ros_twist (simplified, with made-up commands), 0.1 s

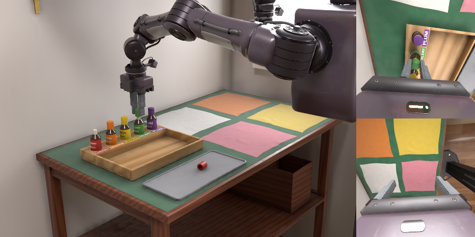R 419 -212 262, 0 0 -100, -100 -1 0, 110. L 654 165 114, 0 0 -100, -100 -1 0, 21. Base. Camera -446 1172 598, 64 -70 -33, -74 -67 -3

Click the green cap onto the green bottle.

right_twist: {linear: {x: 0.000, y: 0.000, z: 0.000}, angular: {x: 0.00, y: 0.00, z: 0.00}}
right_gripper: {position: 0.110}
left_twist: {linear: {x: 0.001, y: -0.002, z: -0.017}, angular: {x: 0.00, y: 0.00, z: 0.00}}
left_gripper: {position: 0.011}
cmd_vel: {linear: {x: 0.000, y: 0.000}, angular: {z: 0.00}}
